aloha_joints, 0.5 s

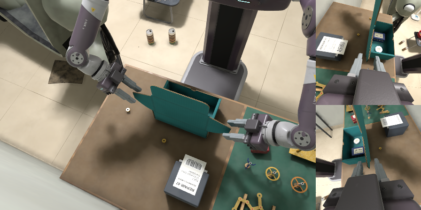R joints 14 72 -1 59 -133 -72 52, 587 -163 175, -1 72 -70, 100 1 -1, 36. L joints 16 82 -18 66 -132 -74 50, 583 175 169, -1 -74 -67, -100 0 1, 36. Torso joints 788. Base. Camera 879 135 926, -35 -25 -91, -41 91 -9
[0.284, 1.438, -0.313, 1.154, -2.308, -1.294, 0.867, 0.38, 0.249, 1.261, -0.021, 1.025, -2.329, -1.263, 0.900, 0.38, 0.788, 0.000, 0.000, 0.000]

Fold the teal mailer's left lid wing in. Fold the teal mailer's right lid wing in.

[0.252, 1.464, -0.299, 1.141, -2.283, -1.253, 0.872, 0.00, 0.215, 1.281, -0.003, 1.026, -2.303, -1.208, 0.891, 0.00, 0.788, 0.000, 0.000, 0.000]
